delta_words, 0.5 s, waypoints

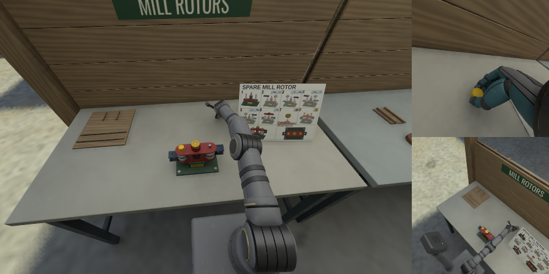R 75 652 751, -31 92 24, 61 1 79, 18, tips 13 23 104, 18 53 106, 3 54 105. Base. Head -6 49. Camera 669, 0 75 66, 100 0 0

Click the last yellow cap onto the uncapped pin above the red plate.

R right 0 close 15t501509498i500492498m500497499 B500500500 E499500
